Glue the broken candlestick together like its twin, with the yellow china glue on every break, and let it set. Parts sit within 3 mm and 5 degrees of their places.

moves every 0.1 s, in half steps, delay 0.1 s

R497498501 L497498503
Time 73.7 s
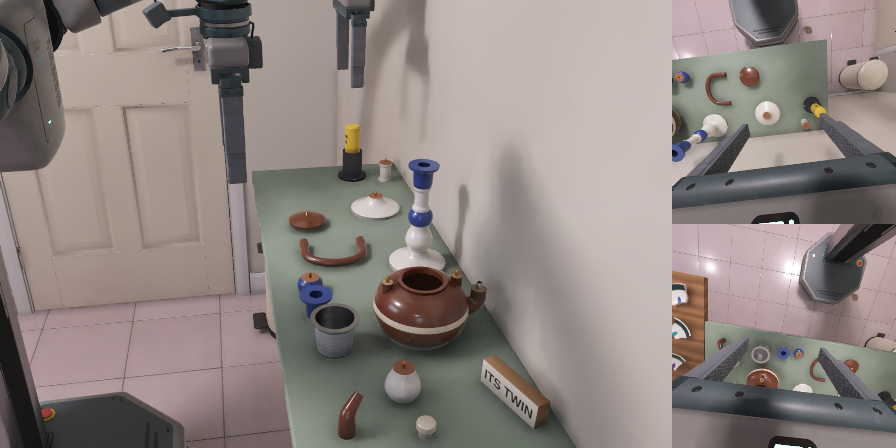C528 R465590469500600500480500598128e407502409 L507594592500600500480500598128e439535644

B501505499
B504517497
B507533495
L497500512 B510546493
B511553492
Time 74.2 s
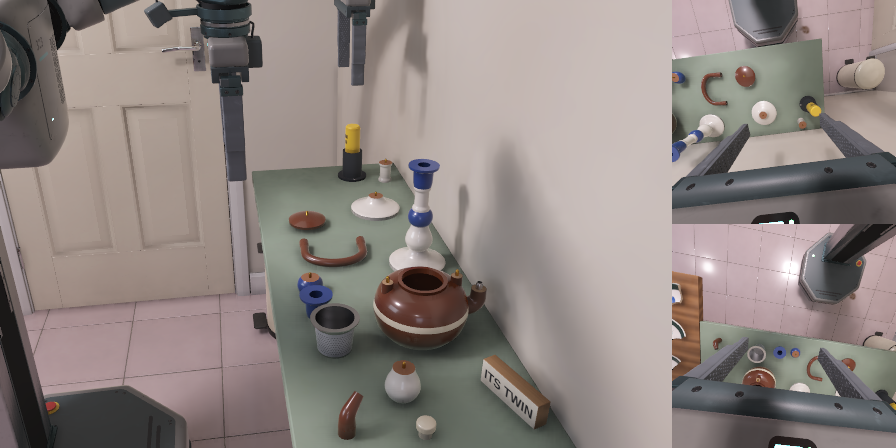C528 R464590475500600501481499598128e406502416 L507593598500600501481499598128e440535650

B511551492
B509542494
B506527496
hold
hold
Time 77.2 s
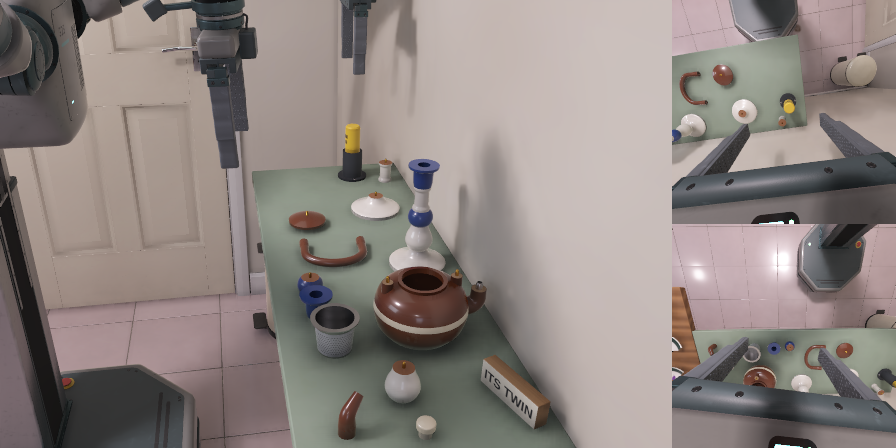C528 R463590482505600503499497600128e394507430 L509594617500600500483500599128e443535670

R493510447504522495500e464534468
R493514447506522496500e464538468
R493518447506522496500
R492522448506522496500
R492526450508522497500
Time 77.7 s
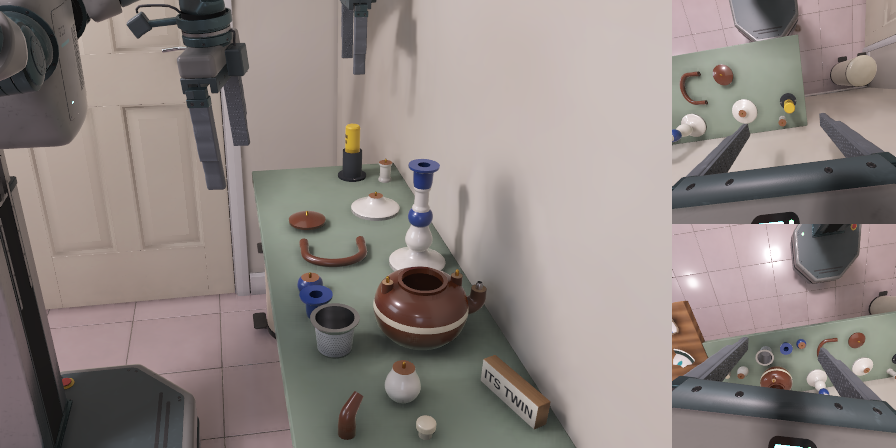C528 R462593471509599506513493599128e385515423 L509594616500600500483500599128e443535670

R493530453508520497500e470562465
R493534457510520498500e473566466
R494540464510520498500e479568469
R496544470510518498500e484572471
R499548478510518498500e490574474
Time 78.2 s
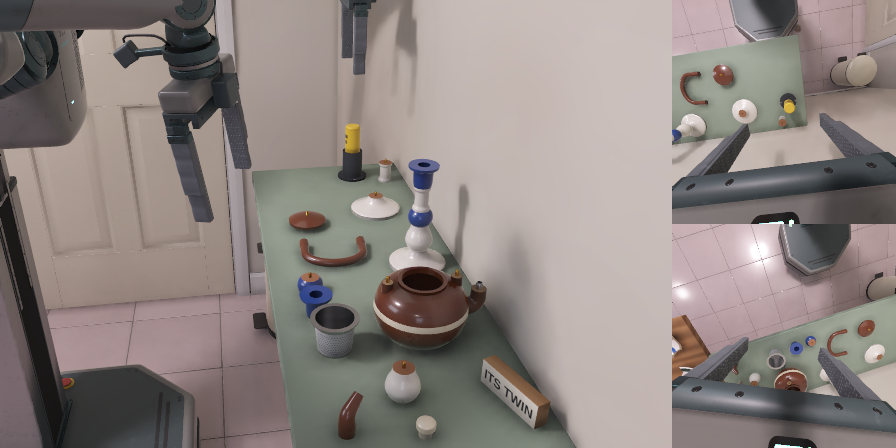C528 R462599463512599511525486596128e378527416 L509594616500600500483500599128e443535670

R503550484509516500500e498578475
R504552491511514500500e505582478
R507554499510512502500e513584480
R511554505510510502500e519586482
R514554513508510501500e528586486
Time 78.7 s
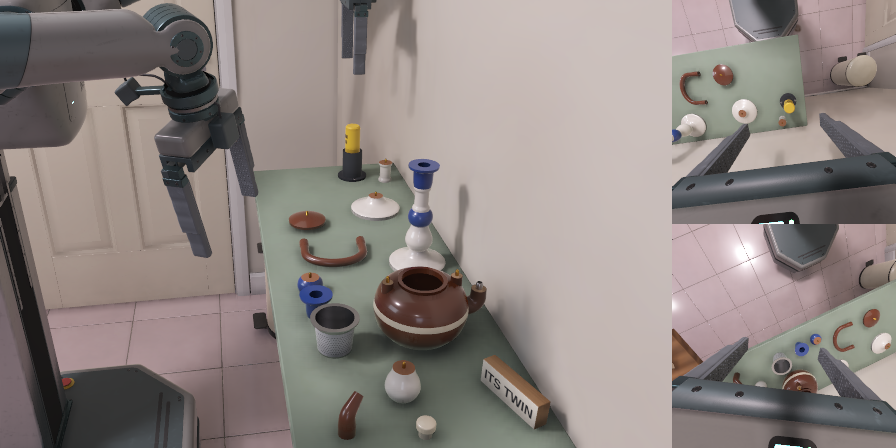C528 R463609460513598517536479591128e376541412 L509594616500600500483500599128e443535670

R520554520508508501500e533582491
R523552528506506501500e537574495
R525550533e547570499
R527544538504502502500e552566501
R530540542e557558506
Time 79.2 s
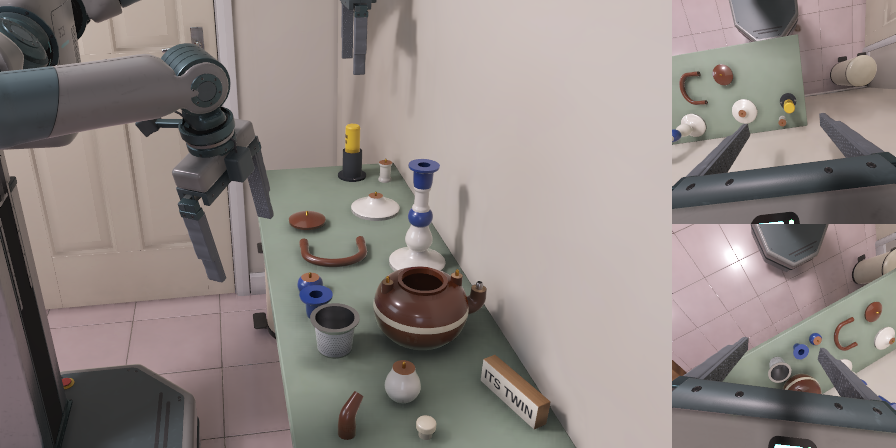C528 R467621464513597522541474588128e381555410 L509594616500600500483500599128e443535670

R531536542502498501500e559550509
R534534546e562546512
R536528547498496499500e565540516
R536524547496496498500e566532519 Le502498495
R537518545495496498500e568522519 Le501498494
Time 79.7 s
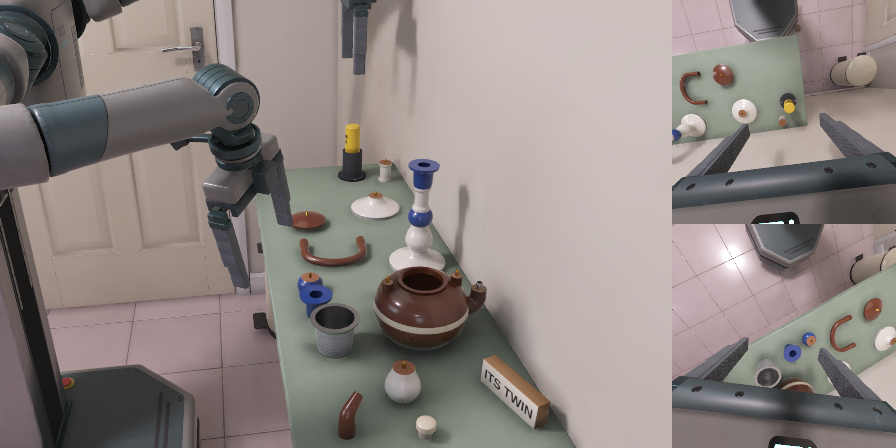C528 R474628472512597523540474588128e392565411 L509594616500600500483500599128e443535670

R538514543493496497500e569514522
R540508544490494498500e574506525
R542502543488494497500e575496527 Le504508495
R537500539486496496500e568492524
R535496533487496494500e563488526
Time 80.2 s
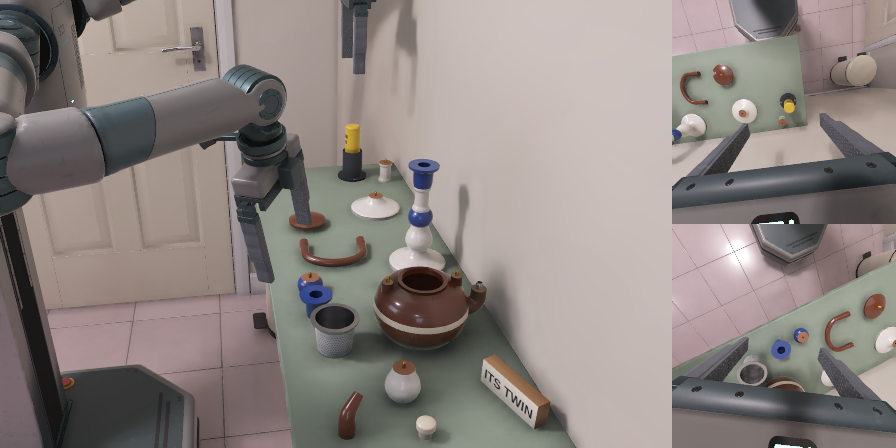C528 R481631479512597519537478590128e404568415 L509593616500600500483500599128e443534670

R533492528487496494500e557482525 Le502504495
R533488524487496494500e554478526
R531486518485496493500e550474525 Le502500495
R532484517485496493500e546474525
R529484513485498493500e545472527
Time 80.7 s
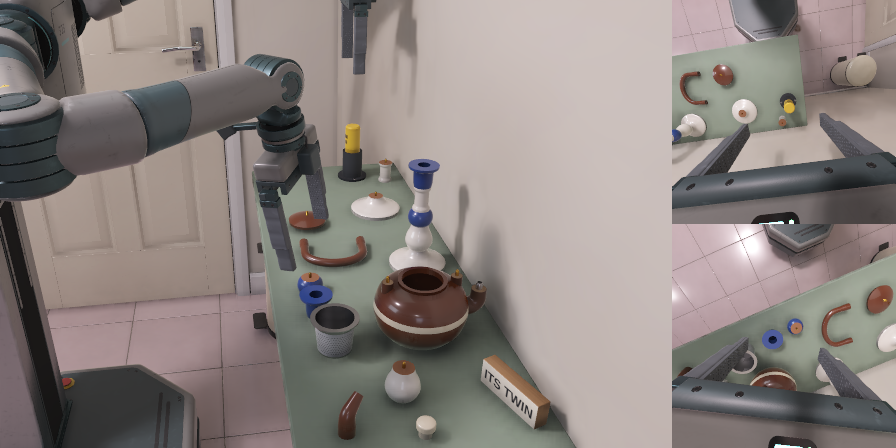C528 R488630484515598511534485593128e415564420 L509594616500600500483500599128e443534670

R528482510485498493500e540468524
R525480509486498492500e532466521
R522480505488498492500e531468523
R521480503488500492500e530472522
R520480500489500495500e525476518
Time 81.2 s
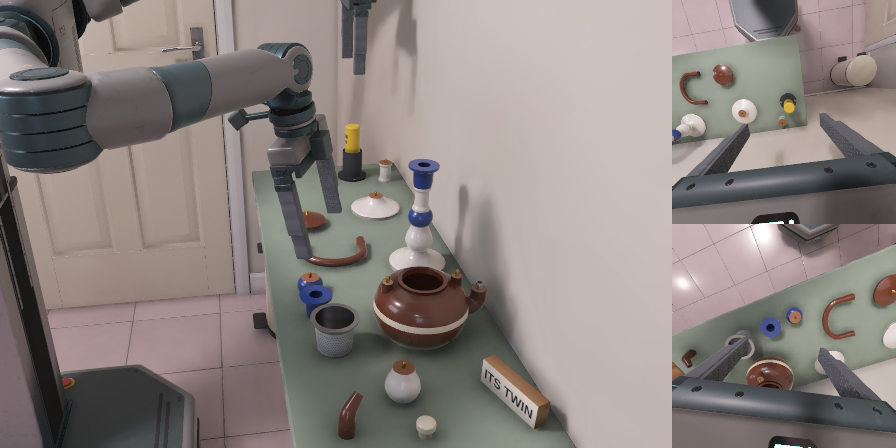C528 R495627486520598501532493595128e422558424 L509594616500600500483500599128e443535670

R517480501489500495500e521472516
R515482500491500496500e519476515
R513484499492500494500e516478514
R509484500494500495500
R506486501494500495500
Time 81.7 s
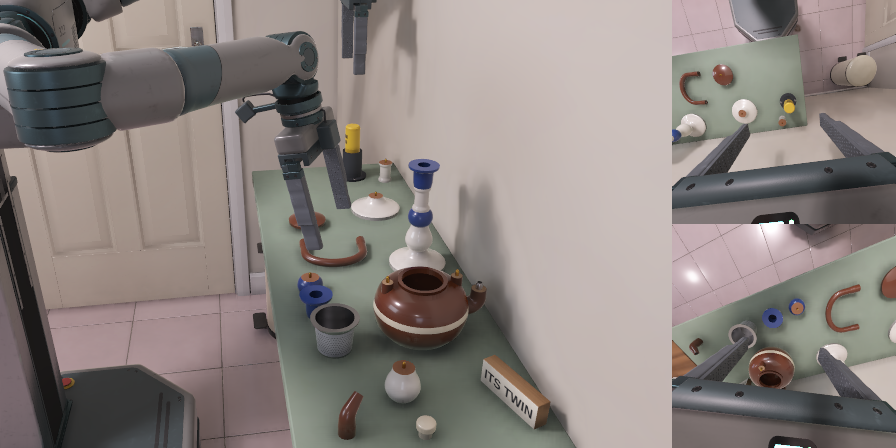C528 R499624486523597494532498595128e425554426 L509594616500600500483500599128e443535670

R503490499
R502494501
hold
R499496502
hold
hold
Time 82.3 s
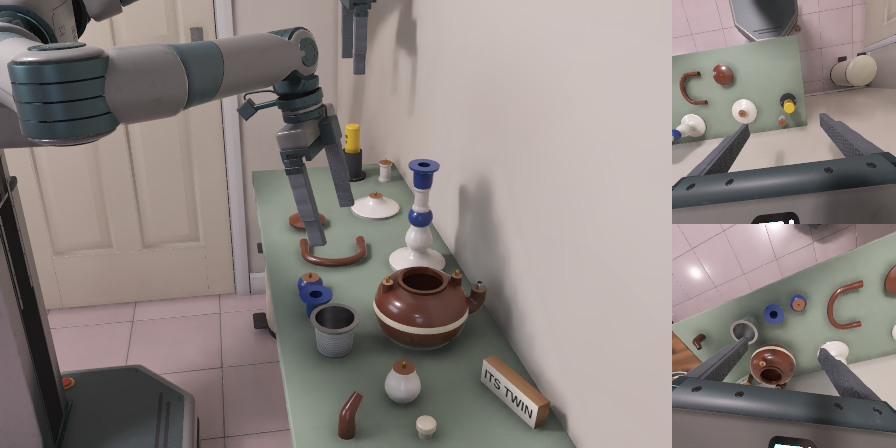C528 R500622485525597492532500595128e426552427 L509594616500600500483500599128e443535670

hold
hold
R495494502
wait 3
R497498503
hold
hold
R504494486500500500460 L498514505500502496460
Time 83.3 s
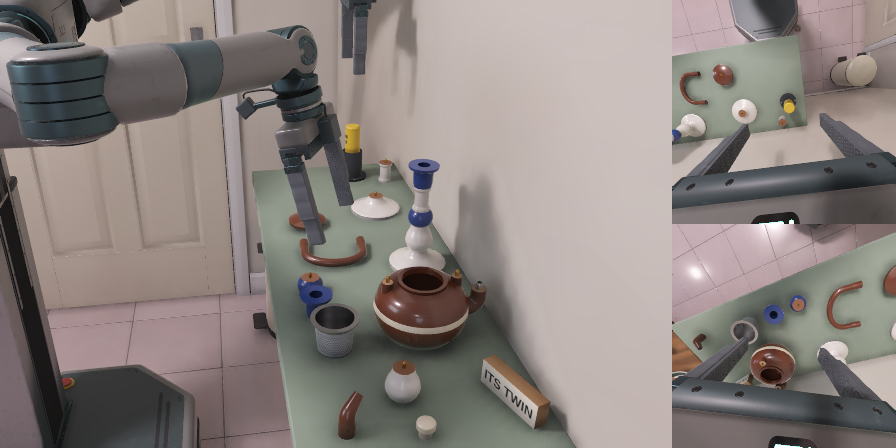C528 R499622486525597492532500595128e426552427 L509594616500600500483500599128e443535670

R513492466500500500460 L500530509500504491460
R529488434500500500461e482502487 L503552512500510480460
R542486405e478502486 L509566515502514470482
R551486385 L511578514502520461500
R556488374498500499500 L513582515502522457500
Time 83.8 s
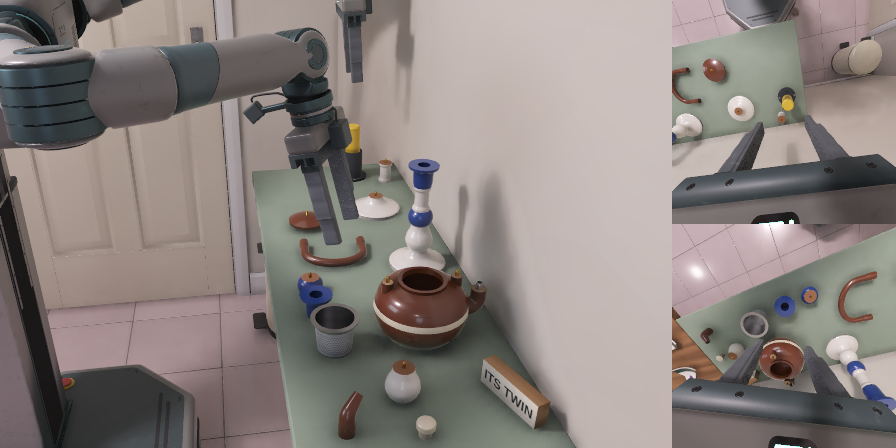C528 R503621477524597492532500595075e423553425 L510600618508600500487501599074e441537676

R559494369 L511584514501522454500
R560502367 L510582511501522454500
R559514369 L509578509500522456500
R557530372 L508572506500520461500
R552554383e517510510 L505560502500516470500
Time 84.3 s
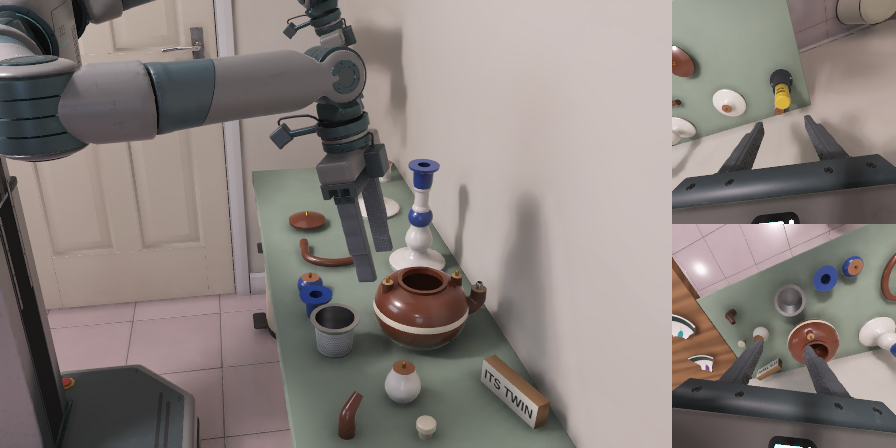C528 R516621450524597493531500595075e420555423 L513618620540592498503501600074e436546689

R545576395e525514513 L501548503500510480500
R533592421e527520514 L499530502500506489500
R523598444
R511586470
R504566486
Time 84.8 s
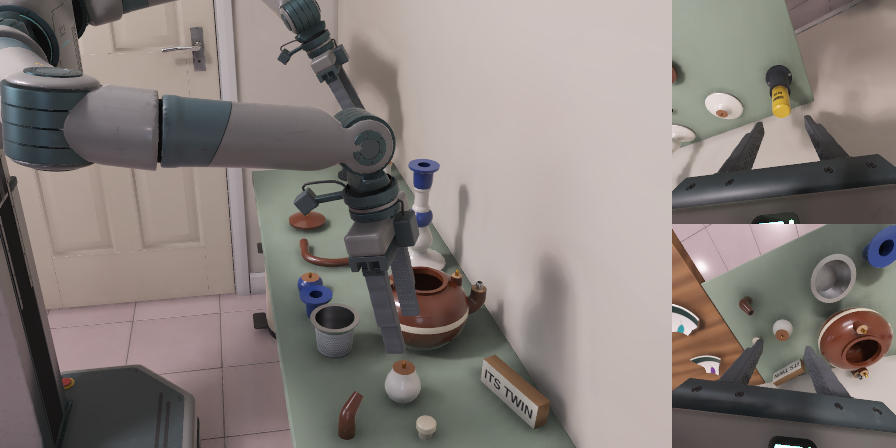C528 R524637432524597492532500595075e423558424 L514626620550587496510500600074e434553694

R499536497498500499500
R497516501
hold
hold
hold
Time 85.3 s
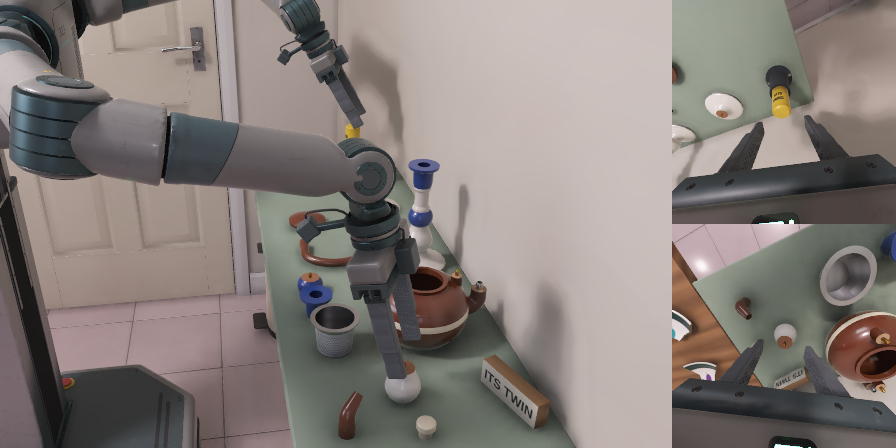C528 R524644431524597491532500595075e424561425 L514626620550587495510500600074e434553694

hold
hold
hold
L495496502
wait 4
R499508502 L499510502
R499522502 L499524502
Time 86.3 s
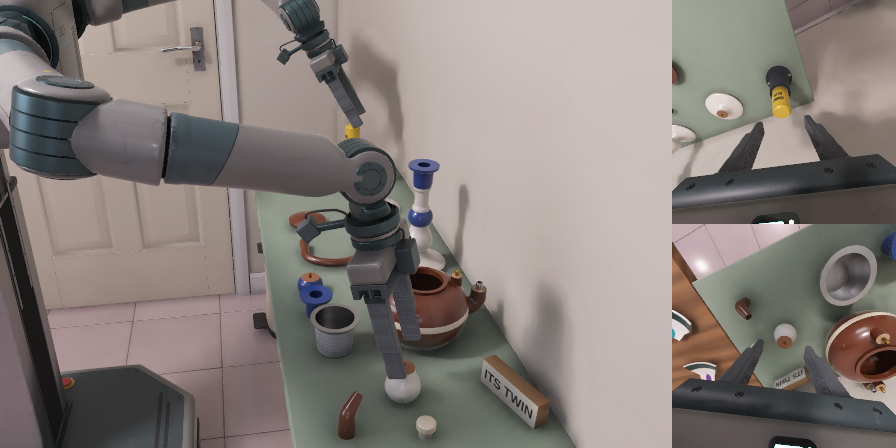C528 R524644431524597491532500595075e424561425 L514626620550587496510500600074e434553694

R499542502 L499546502498500499500
R499556502 L499562502
R499560502 L497566501
R497554501 L497560501
R497542501501500498500 L496546500
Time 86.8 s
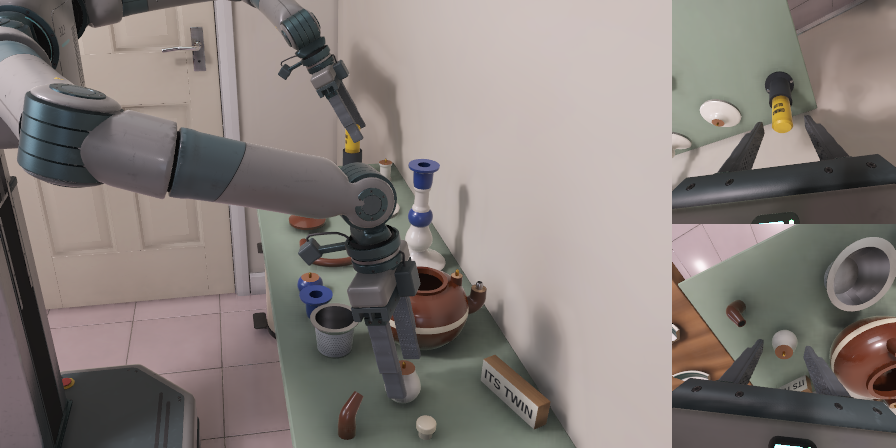C528 R525653431524597491532501595075e426564426 L514636621550587495510500600074e435558694

R497530501 L495534502
R497516503 L497520503
hold
hold
hold
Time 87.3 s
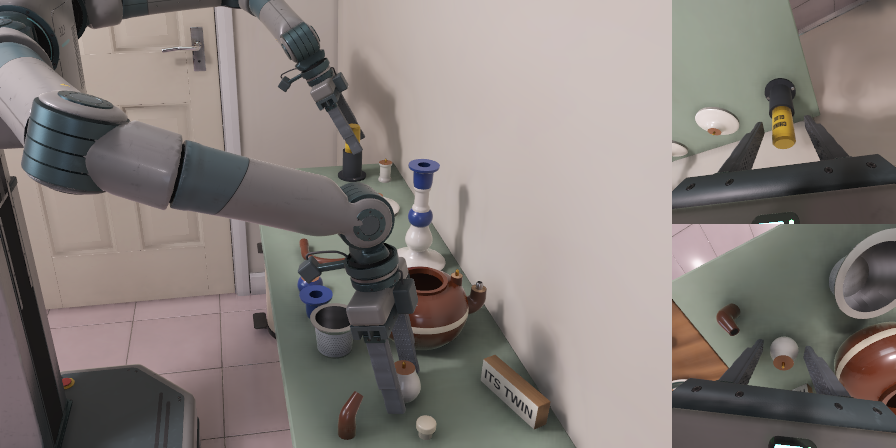C528 R525659431525597492532500595075e427566427 L514642621550587495510500600074e435563694

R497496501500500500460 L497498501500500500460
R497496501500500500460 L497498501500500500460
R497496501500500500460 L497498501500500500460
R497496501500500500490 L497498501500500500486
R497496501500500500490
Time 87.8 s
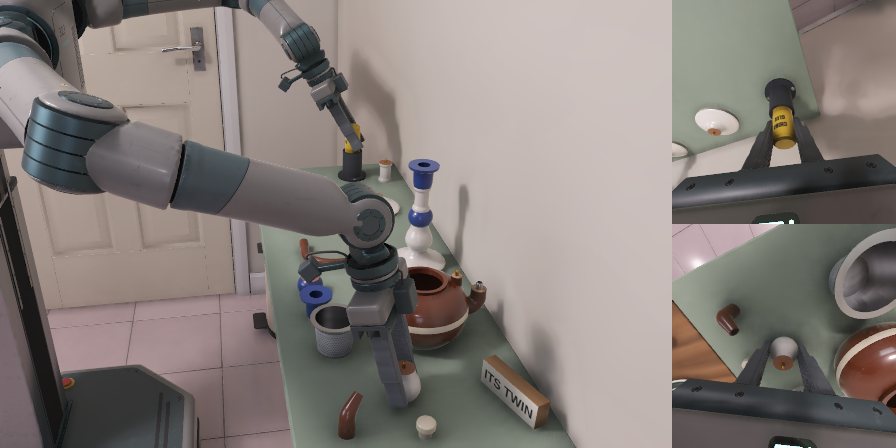C528 R524659431525597492532500595049e427566427 L514642620550587495510500600034e435563694

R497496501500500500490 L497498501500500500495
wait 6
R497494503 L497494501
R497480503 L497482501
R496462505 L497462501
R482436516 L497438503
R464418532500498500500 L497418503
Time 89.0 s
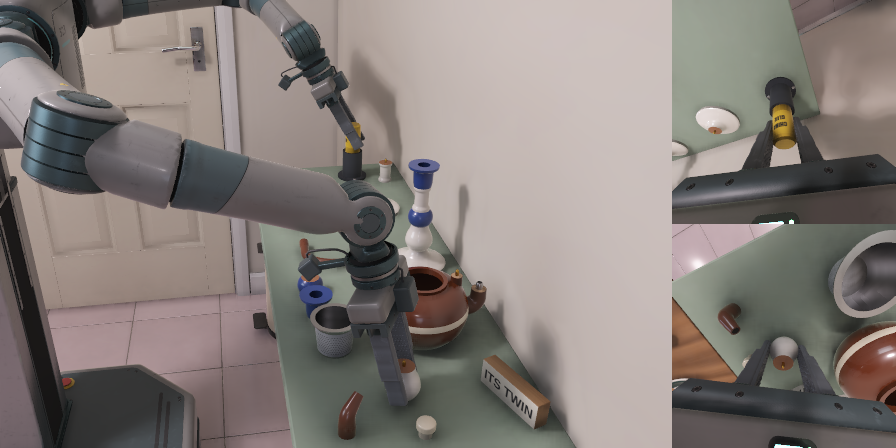C528 R524657431524597492532500595049e426565426 L514640620550587495510500600034e435562694

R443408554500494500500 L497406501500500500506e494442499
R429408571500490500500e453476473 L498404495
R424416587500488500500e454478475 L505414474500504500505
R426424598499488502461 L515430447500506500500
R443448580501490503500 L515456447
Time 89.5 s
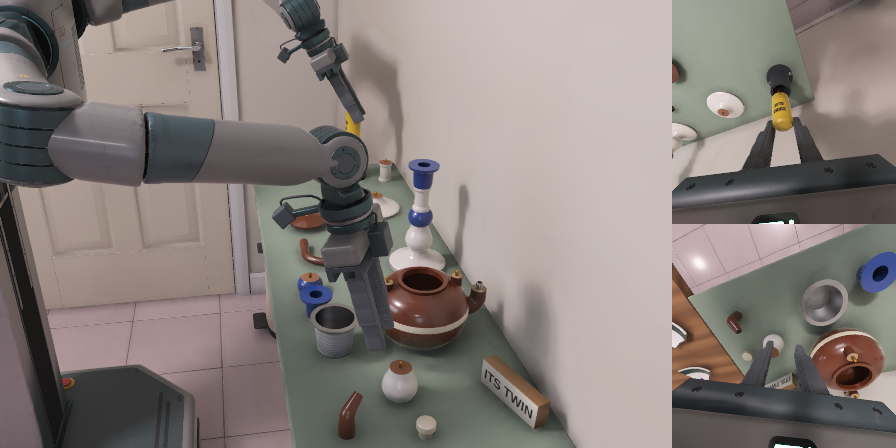C528 R515641441526596493528500596039e417561421 L514623620550587495510500600033e434551694

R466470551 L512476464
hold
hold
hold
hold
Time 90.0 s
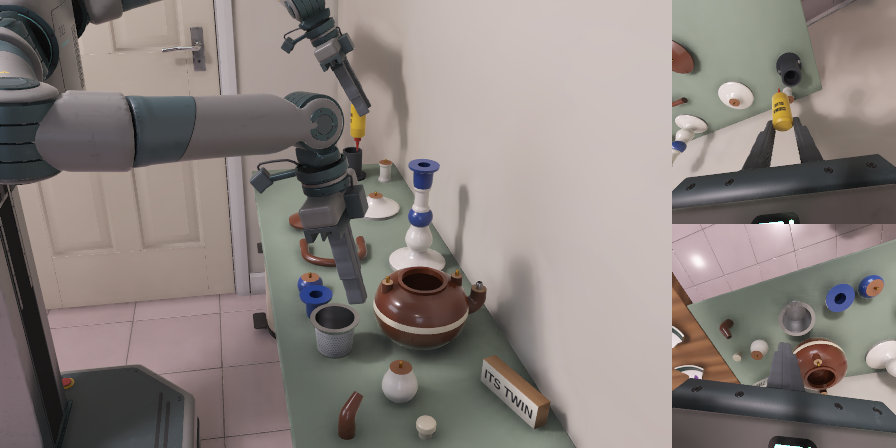C528 R508635450525597494524500597000e414560419 L516618612549587494512500599033e437548688

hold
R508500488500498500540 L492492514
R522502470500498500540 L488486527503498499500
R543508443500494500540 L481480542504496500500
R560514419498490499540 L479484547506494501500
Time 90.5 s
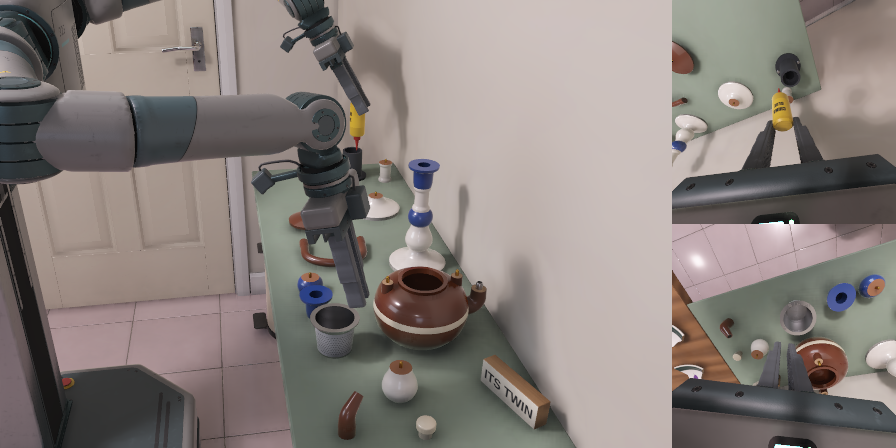C528 R509635450525597494523500597013e414560420 L516618613550587494512500599033e437548689

R568526408498488499534 L483504538
R566538411499488497500 L489526524
R548542436499490497500 L494548513
R529538460 L497560507
R512524483 L496566505
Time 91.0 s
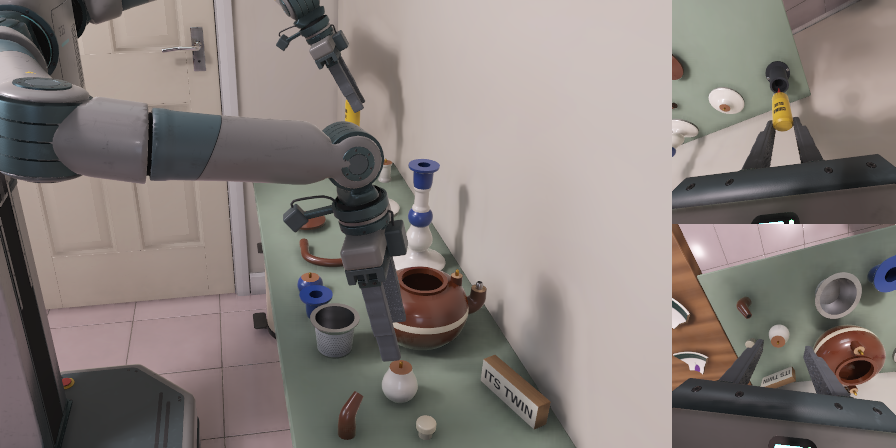C528 R522640433525597496516499599074e421561423 L514619620549587498510497600033e434548693

L495566502
L495556502
L496546500
hold
L497514501
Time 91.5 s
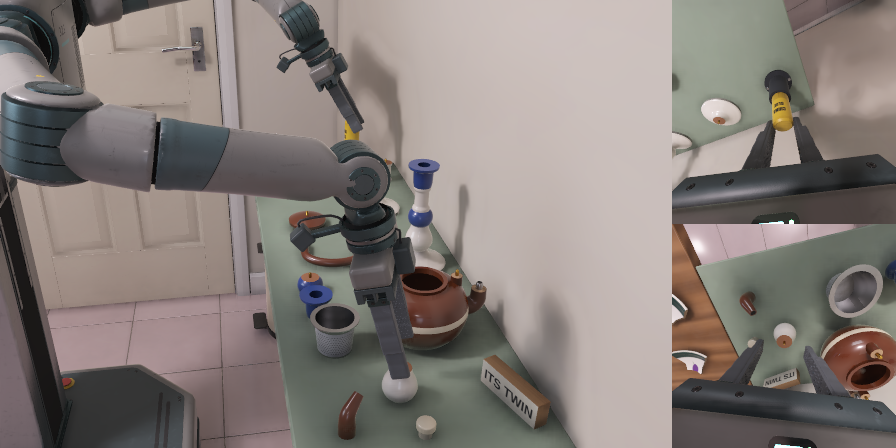C528 R523644431526597496515500599074e422562424 L513631620550587498510497600033e435555693

hold
hold
hold
R497508501 L497498501500500500519
R497522501
R497542501
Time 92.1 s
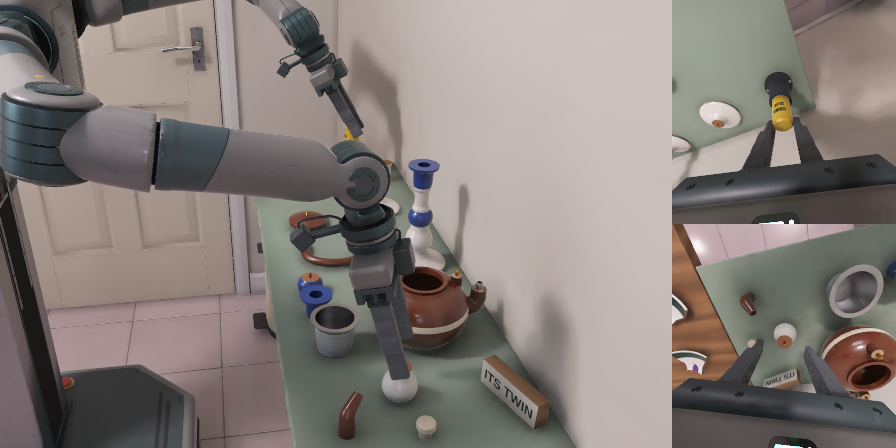C528 R523644431526597496515500599074e422562424 L513633620549587498510497600038e436557693

R497556501e517512512 L497496501
R497560501 L497480501
R497556503 L497458501
R497542503 L497430501
R497530501 L497414501e495450496
